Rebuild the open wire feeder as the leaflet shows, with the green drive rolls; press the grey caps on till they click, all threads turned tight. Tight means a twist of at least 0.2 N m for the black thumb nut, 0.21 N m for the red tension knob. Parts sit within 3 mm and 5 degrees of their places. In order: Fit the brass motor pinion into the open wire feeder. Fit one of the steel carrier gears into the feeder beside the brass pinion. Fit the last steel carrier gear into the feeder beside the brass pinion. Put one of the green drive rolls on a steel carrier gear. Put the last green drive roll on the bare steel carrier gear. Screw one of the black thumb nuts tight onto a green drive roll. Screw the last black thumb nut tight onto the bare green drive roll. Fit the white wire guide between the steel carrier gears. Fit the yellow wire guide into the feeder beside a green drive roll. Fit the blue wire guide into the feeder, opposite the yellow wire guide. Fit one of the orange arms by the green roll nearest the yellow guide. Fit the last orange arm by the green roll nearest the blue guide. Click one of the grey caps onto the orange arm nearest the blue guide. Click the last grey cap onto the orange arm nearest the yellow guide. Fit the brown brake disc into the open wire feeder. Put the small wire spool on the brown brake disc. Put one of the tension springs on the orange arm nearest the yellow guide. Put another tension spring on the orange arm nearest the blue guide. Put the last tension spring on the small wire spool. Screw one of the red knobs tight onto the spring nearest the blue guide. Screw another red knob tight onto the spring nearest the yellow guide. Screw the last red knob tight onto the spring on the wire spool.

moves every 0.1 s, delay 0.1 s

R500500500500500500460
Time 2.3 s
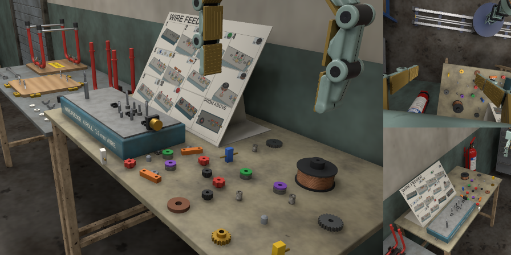C523 R521534360500600500438500578176e413404368

R500503502500500500460
R499507506500500500460
R498516515500499500500
R497525523500498500460
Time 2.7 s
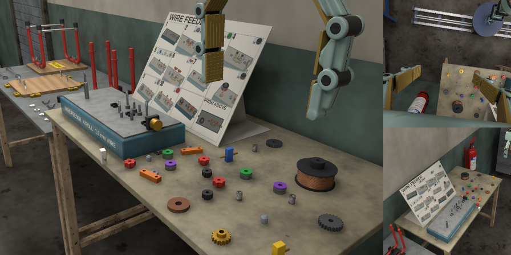C523 R521538364500600500437500578143e413405369

R497533530500498500460
R497537534500498500460
R495540536500498500460
R495541536500498499460
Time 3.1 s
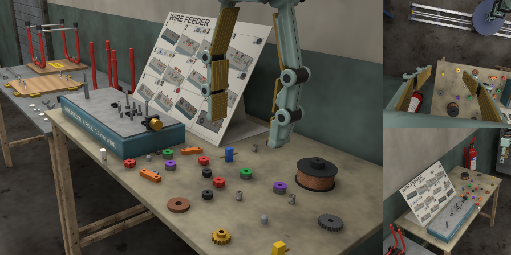C523 R519552376499600499435500576093e418408376

R496541535501498499460
R496542532501498499460
R497545529
R496547526501499500500
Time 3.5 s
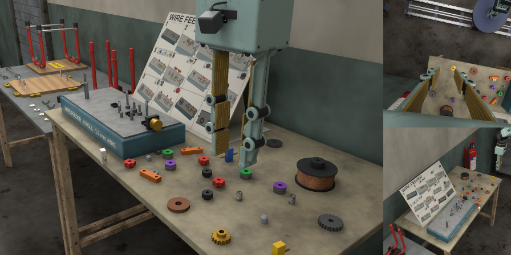C523 R517571390500600499434500575038e424414384

R497549522
R498551518501499499500
R498549514
R499548510501499499500
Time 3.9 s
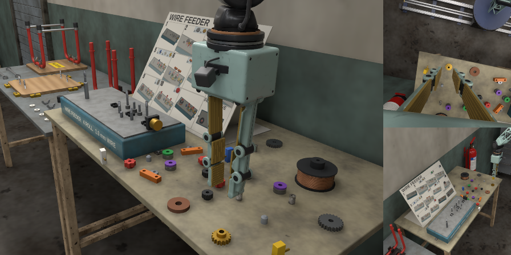C523 R516592398499600499433500574038e433424389

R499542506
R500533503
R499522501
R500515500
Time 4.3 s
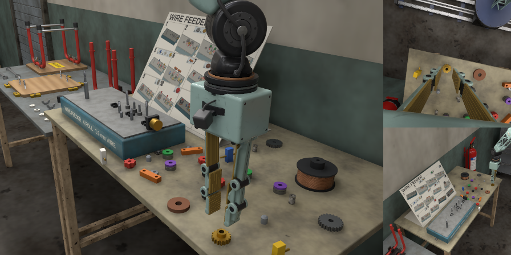C523 R516606400499600500432500573038e440432391

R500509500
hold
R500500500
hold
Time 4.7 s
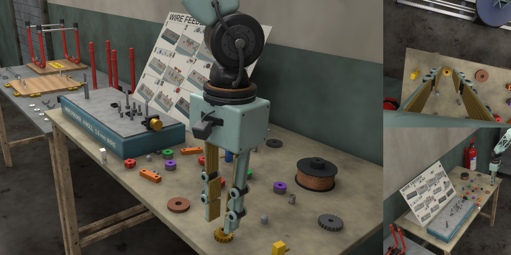C523 R516609400500600500432500573038e441434391

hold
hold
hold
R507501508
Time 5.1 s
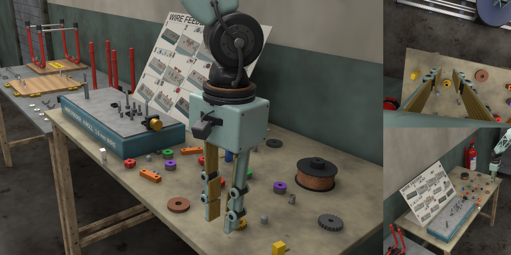C523 R516609400500600500432500573038e441433391

R514503515
R518504519
R516504518
R510503512
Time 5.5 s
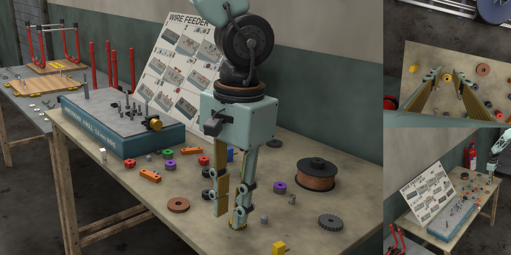C523 R522610407499600500432500573038e444438395

R504505504
R500509499
R500515500
R499514500
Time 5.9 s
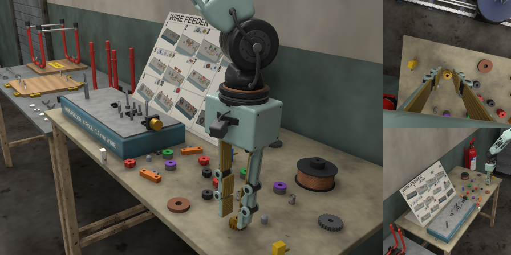C523 R523615408499600500432500573038e446441396

R500509500
hold
R500501500
hold
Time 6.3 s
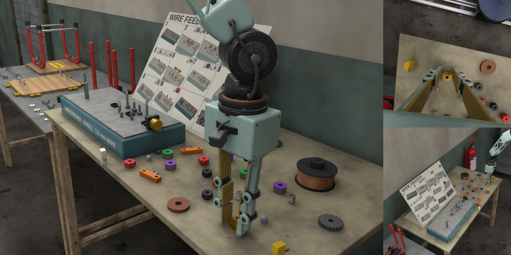C523 R523616408500600500432500573038e447442396

hold
R500494500
R501486500
R502476502500499500500
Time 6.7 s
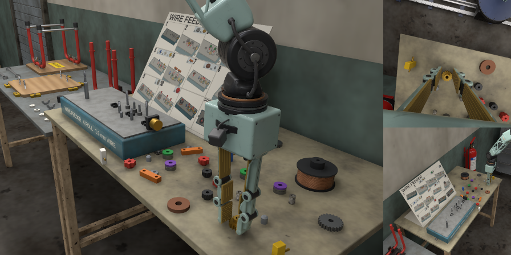C523 R523613408500600500432500573038e445441396

R504474505500498500500
R505482507500497500500
R506493507500497500500
R505503504
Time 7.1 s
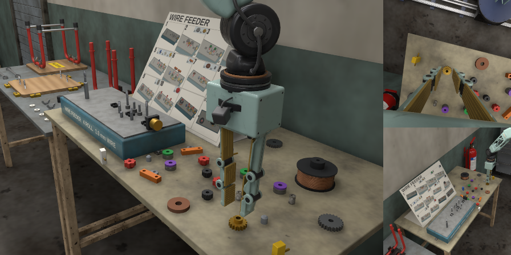C523 R525606410501600500430500571038e443437397

R502507502500499501500
R500506501
hold
hold
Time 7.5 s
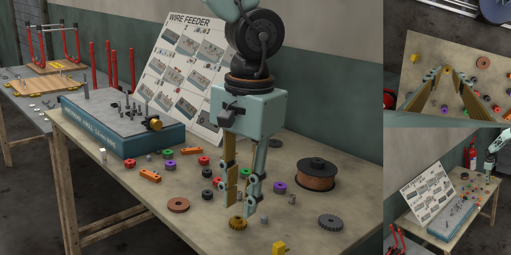C523 R525608411499600500429500570038e444439397

hold
R500505500
R500509500
R500514500
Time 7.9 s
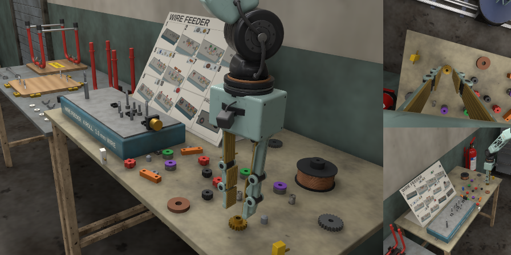C523 R525610411500600500429500570038e445440398

R500515500500500499500
R500513500
R500508500
R500503500
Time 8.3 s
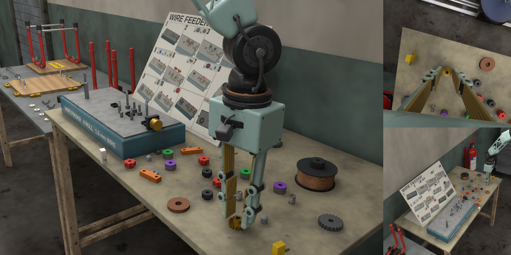C523 R525615411500600500429500570038e447443398

R500501500
hold
hold
R500500500500500500462
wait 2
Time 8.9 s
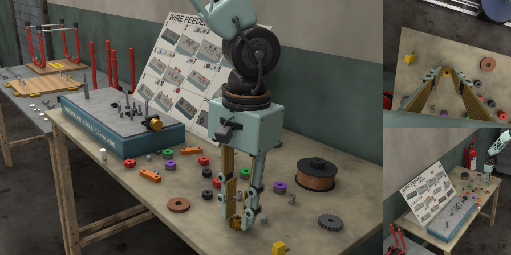C523 R525615411500600500429500570037e447443398

hold
hold
hold
hold
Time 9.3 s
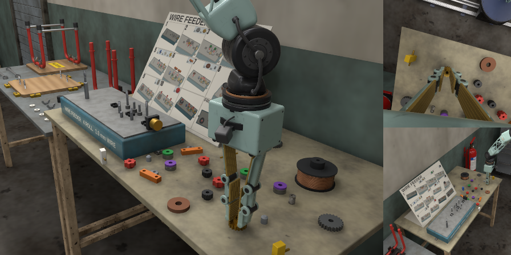C523 R525615411500600500429500570019e447443398

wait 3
R500494500
R499486501
R496473505
R493463510
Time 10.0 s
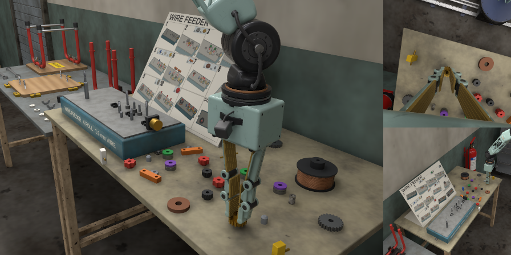C523 R525610412501600500429500570019e444439398

R485460518499499501500
R478462527
R473470534
R470477539500499502500
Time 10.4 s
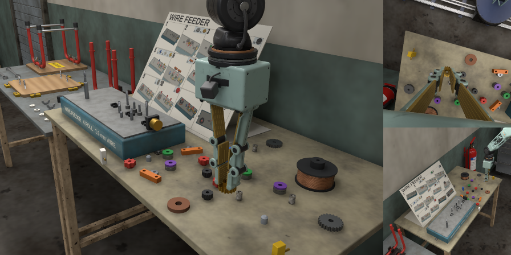C523 R515593424502600499428502570019e433426404

R468486541500498502500
R467490542
R467493543501499501500
R467494544501499501500
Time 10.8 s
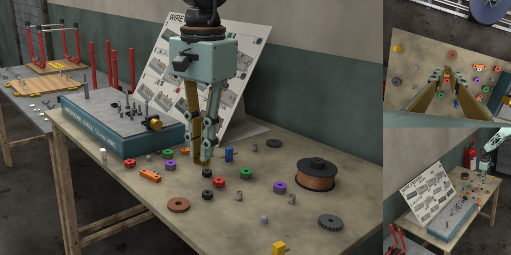C523 R502589439502600499427502568019e423419414

R466495544501498502500
R467495544
R467495544501498502500
R467495544
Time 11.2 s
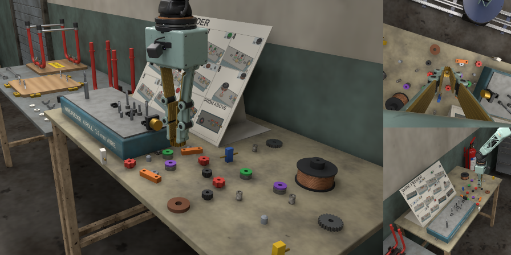C523 R488587457501600499425502567019e415415424

R468495544501499501500
R469495545501499501500
R469495545501498501500
R468496545
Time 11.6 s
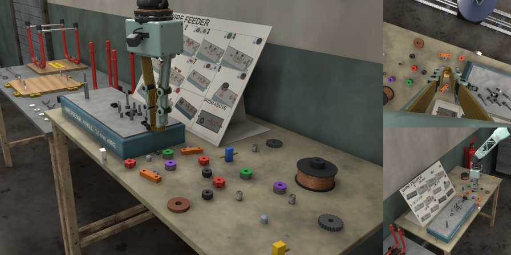C523 R473585478501600499424502565019e406413435

R468495545501498501500
R470495545501498501500
R471495545501498501500
R471495546501498501500
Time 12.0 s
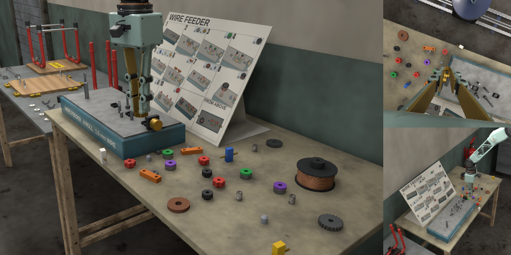C523 R461583494501600499423502563019e397412445

R471496547501498501500
R472497546502498501500
R474502544502498501500
R477508540502498501500
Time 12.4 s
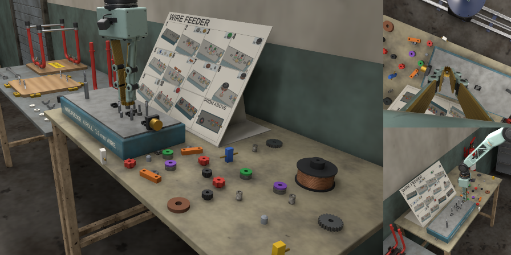C523 R449582513501600499421502561019e390413455

R484515531501498501500
R490517520
R495516510
R498511503
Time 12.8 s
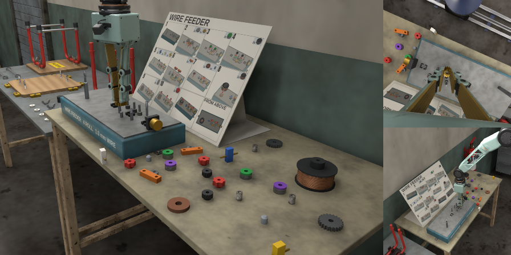C523 R443588523500600498420501559019e389418463

R500505500
hold
hold
R500500500
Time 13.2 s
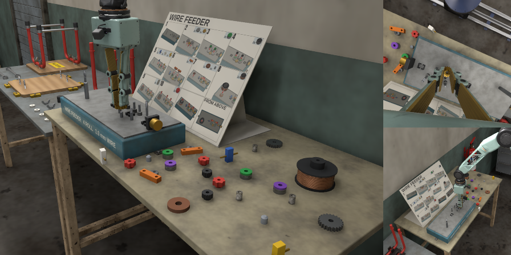C523 R443590523500600500420500560019e390419463

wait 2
R500503499
R501507499
R501511499
R500512500
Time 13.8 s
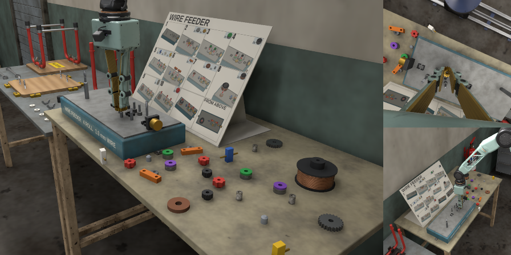C523 R443592523500600499420500559019e391420464

R500512500
R500512500
R500509500
R501505500
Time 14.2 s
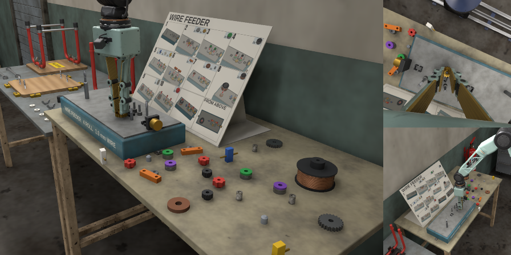C523 R443597523500600499420500559019e392423466

hold
hold
R500500500
hold
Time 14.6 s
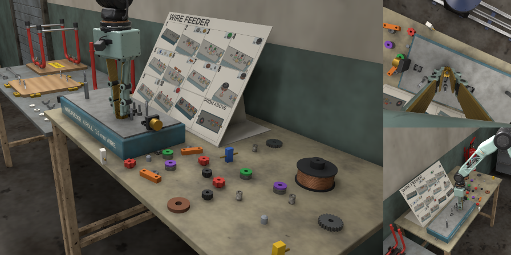C523 R443598523500600500420500560019e392423466

R500500500500500500510
hold
hold
hold
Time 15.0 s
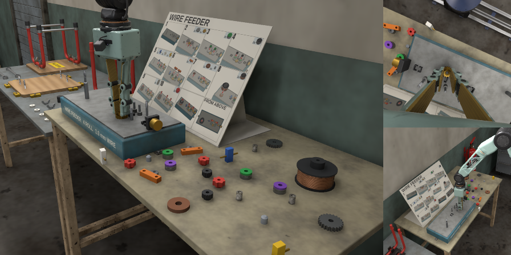C523 R443598523500600500420500560029e393423466

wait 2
R500498500
R500493500
R501485499
R504473497
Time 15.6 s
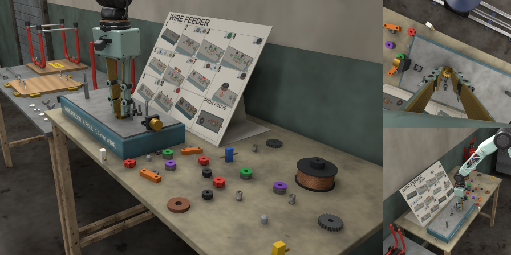C523 R444595523500600500420500560029e391421465

R510464494
R523464488
R535471481
R543485476500499501500
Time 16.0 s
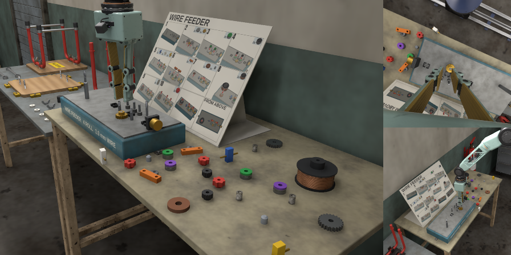C523 R450582519501600500420501559029e391415457

R546497472500499501535
R548507471
R547512470
R545513469
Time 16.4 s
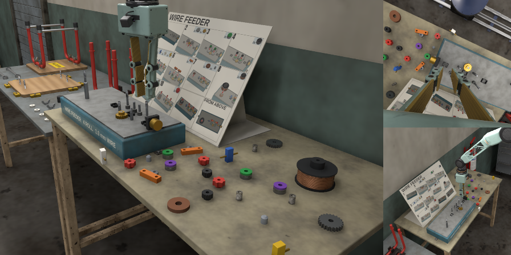C523 R469581508499600500419499559034e404420450

R544514469499499498500
R544515468
R544515468
R544515468
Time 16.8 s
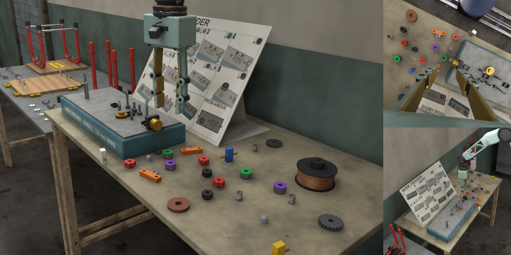C523 R488587496499600500418499558064e416427444

R543514468
R543514467
R543515467
R543515467500499498500
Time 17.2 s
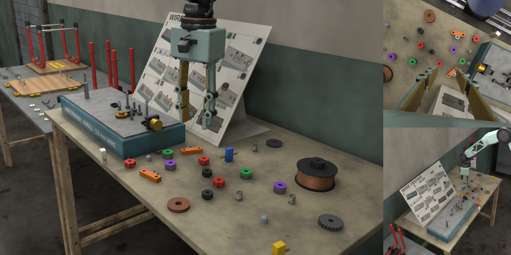C523 R507592482499600500418499558064e428436437

R542515467
R542514466
R541515466
R540516468
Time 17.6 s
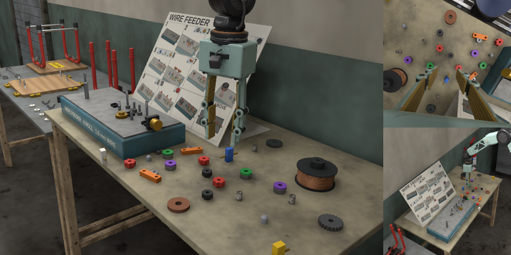C523 R525598469499600500418499557064e440446429

R536517471
R528517477
R521517483
R511514490
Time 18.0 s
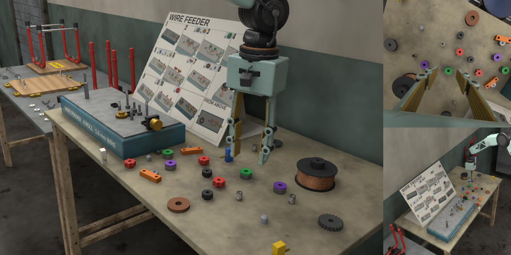C523 R539605457498600500418499557064e448456424

R506511496
R501505499
hold
hold
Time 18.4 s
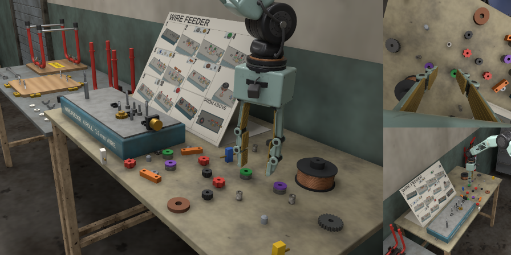C523 R541609456500600500418500557064e449457424

R500500500
hold
hold
B500497500
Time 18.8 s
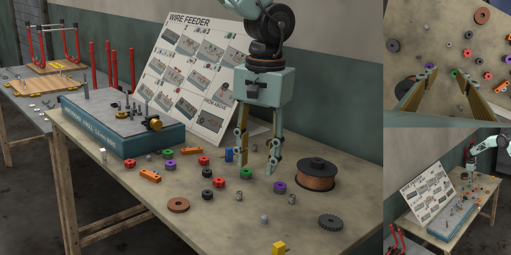C523 R541609456500600500418500557064e449457424

B500488500
B500475500
B500462500
B500452500
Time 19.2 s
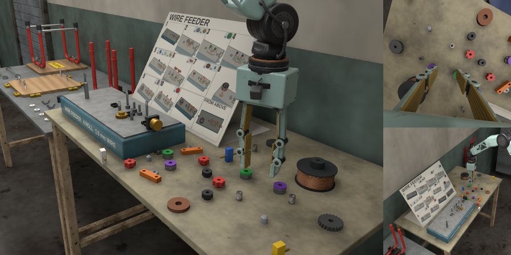C523 R545609451501600499418501557064e454457417

B500444501
B500440501
B500439501
B500442500
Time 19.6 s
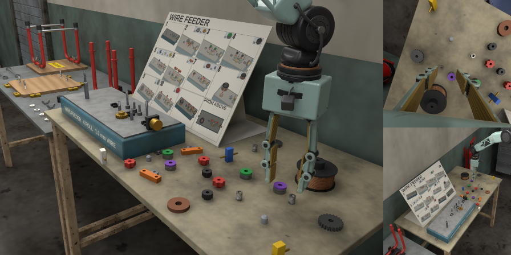C523 R560609432500600500418501557064e470457398

B500448500
B500456500
B500467501
B500479501
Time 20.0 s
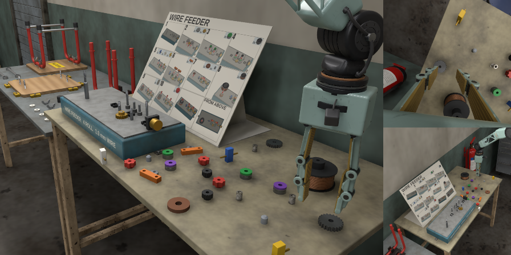C523 R573609416500600500418500557064e482457383

hold
hold
hold
hold
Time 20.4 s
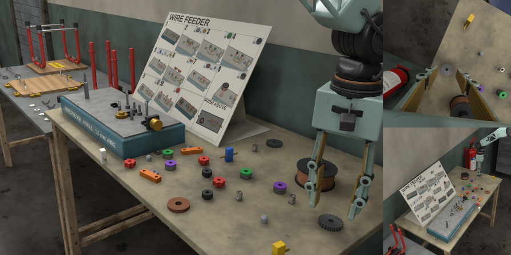C523 R574609414500600500418500557064e483457381

hold
hold
hold
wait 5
R501502498
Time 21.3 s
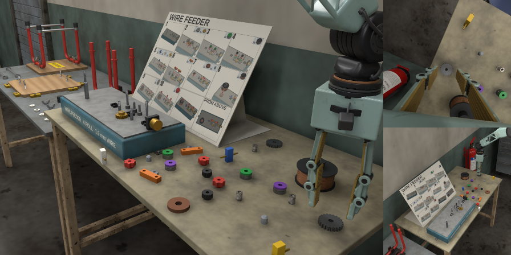C523 R575609414500600500418500557064e483457381

R502505497
R501506498
R500507499
R500511500
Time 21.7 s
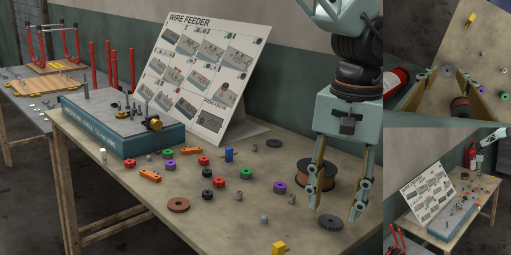C523 R575611413500600500418500557064e484459381

R501517500
R500515500
R500509500
R500504500
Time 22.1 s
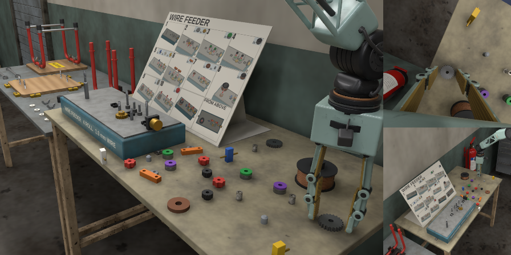C523 R575616413500600500418500557064e485462382

hold
hold
hold
R500500500500500500460
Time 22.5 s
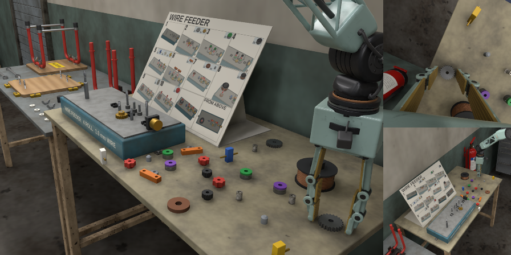C523 R575617413500600500418500557064e485462382

R500500500500500500460
R500500500500500500460
R500500500500500500460
R500500500500500500490
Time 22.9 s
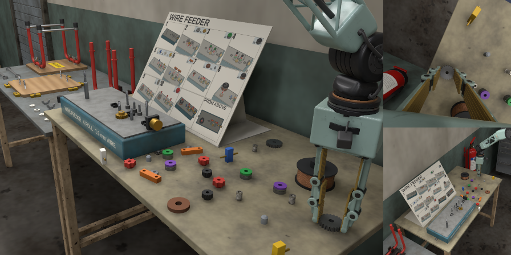C523 R575617413500600500418500557045e485462382

R500500500500500500490
R500500500500500500490
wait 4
R500493500
R498485501
R493471506500498500500
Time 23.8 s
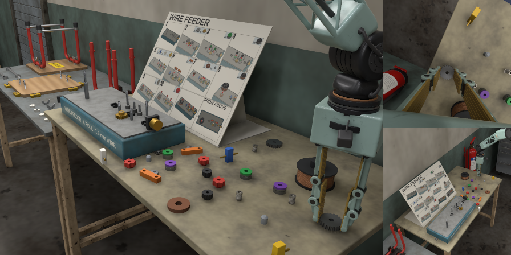C523 R575614413500600500418500557044e484460381

R486463513500495500500
R474462522500492501500
R466470531499490501500
R460480536499489501500
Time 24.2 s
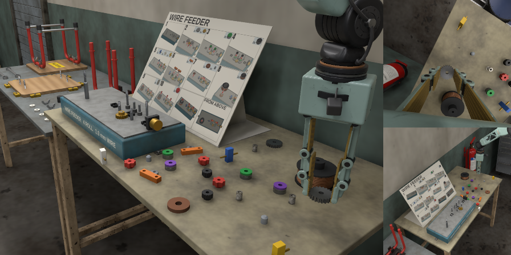C523 R563599423502600500411501546044e475447385

R458485538499487502500
R458488538500487502500
R458489538500487502500
R457489538500487502500
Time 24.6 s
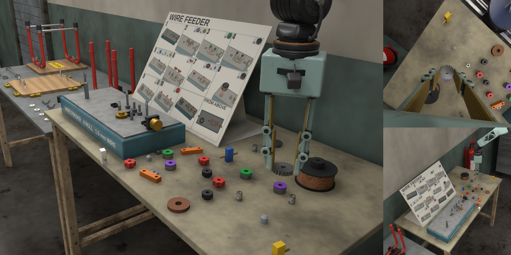C523 R547595437502600500405502531044e464437394

R457489539500487502500
R457490538500487502500
R457490538500487502500
R457490538501487502500
